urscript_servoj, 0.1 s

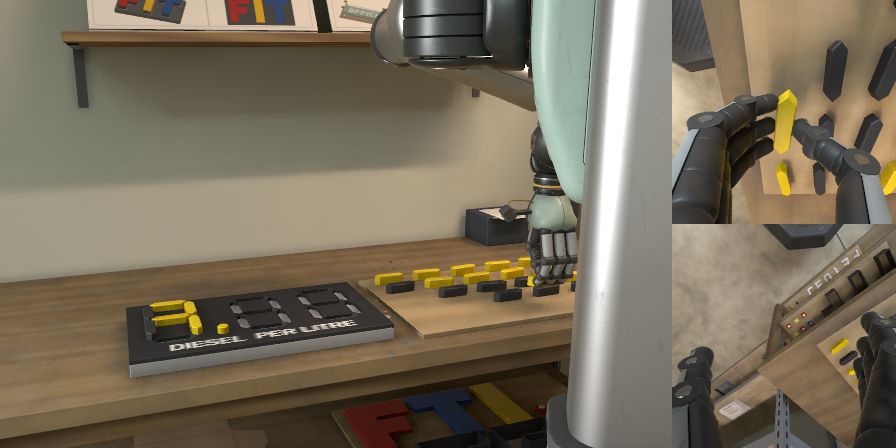R joints 128 36 -113 132 -70 23 94, 396 -146 276, 0 0 -100, 0 100 0, 126, tips 0 -75 145, 23 74 147, 0 74 147, -23 74 147. L joints 92 26 -111 103 -70 -3 17, 482 109 72, 0 0 -100, 87 50 0, 12, tips 0 15 144, 23 -14 146, 0 -14 146, -23 -15 146. Torso joints 787. Base. Camera -683 144 425, 93 28 -23, 29 -96 -1
servoj([2.2388, 0.6218, -1.9695, 2.2967, -1.2229, 0.4051, 1.6377]) # right
rq_move(0) # right
set_thumb([0.000, -0.075, 0.145]) # right
set_index([0.023, 0.074, 0.147]) # right
set_middle([0.000, 0.074, 0.147]) # right
set_ring([-0.023, 0.074, 0.147]) # right
servoj([1.6028, 0.4494, -1.9348, 1.8008, -1.2267, -0.0517, 0.2893]) # left
rq_move(231) # left
set_thumb([0.000, 0.015, 0.144]) # left
set_index([0.023, -0.014, 0.146]) # left
set_middle([0.000, -0.014, 0.146]) # left
set_ring([-0.023, -0.015, 0.146]) # left
set_torso([0.787])
set_base([0.000, 0.000, 0.0000])

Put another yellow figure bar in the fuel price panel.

servoj([2.2400, 0.6213, -1.9688, 2.2959, -1.2239, 0.4067, 1.6374]) # right
servoj([1.6231, 0.5984, -1.9546, 1.9545, -1.2298, -0.0905, 0.2929]) # left
rq_move(255) # left
set_thumb([0.000, 0.008, 0.141]) # left
set_index([0.023, -0.009, 0.144]) # left
set_middle([0.000, -0.010, 0.145]) # left
set_ring([-0.023, -0.012, 0.145]) # left
